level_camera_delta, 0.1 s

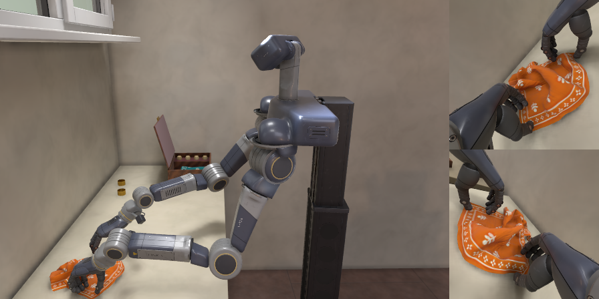R -427 722 1082, -16 98 -8, -88 -18 -43, 40, tips 15 19 124, 21 74 125, 4 74 125, -12 75 122, -28 77 109. L -415 725 900, -10 99 4, 93 11 -36, 32, tips 15 -24 124, 21 -71 125, 4 -71 125, -12 -72 122, -27 -74 109. Base. Camera 1542, 0 29 96, 100 0 0

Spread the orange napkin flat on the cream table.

R500502500501499498501t500498500i500500500m500500500r500500500l500500500 L500502500499500497501t501501501i500500501m500501500r500500500l500500500 B500500500
